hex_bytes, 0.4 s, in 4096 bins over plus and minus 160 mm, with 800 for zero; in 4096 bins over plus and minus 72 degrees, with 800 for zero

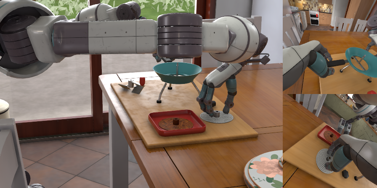R 261 582 1473, 0 100 0, -96 0 -29, 37, tips 22 29 154, 34 86 155, 9 86 154. L 97 504 1847, 14 79 -60, -97 0 -24, 30, tips 21 -33 153, 30 -83 155, 6 -83 154. Camera 1406, 0 34 94, 100 -1 0

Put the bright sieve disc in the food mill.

7FE7FE83A800800800E907F487F8017FB796803800795802801801801800800800C05800800800800800800800800800
